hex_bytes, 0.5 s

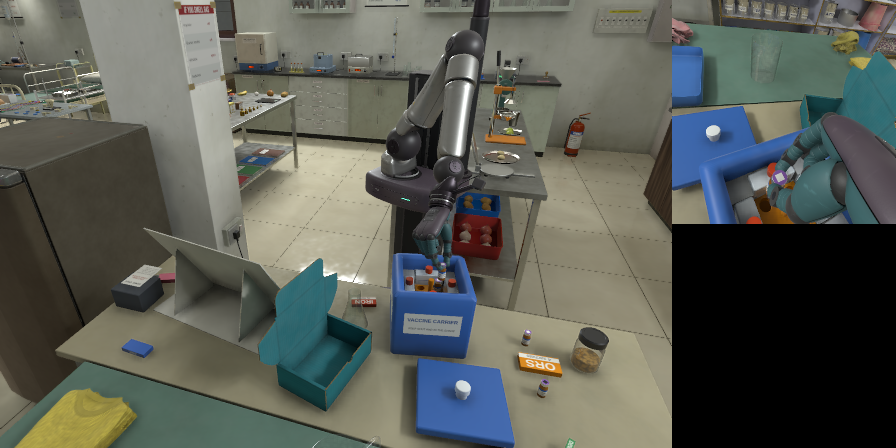R 251 557 828, 25 91 -32, -78 -1 -62, 4, tips 15 33 124, 16 60 125, 7 45 63, -10 43 56, -22 42 51. Base. Camera 793, -1 47 88, 100 1 0

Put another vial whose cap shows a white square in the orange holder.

7247FCA40800800800FFF800800800800800800800800800800800800800800800800800800
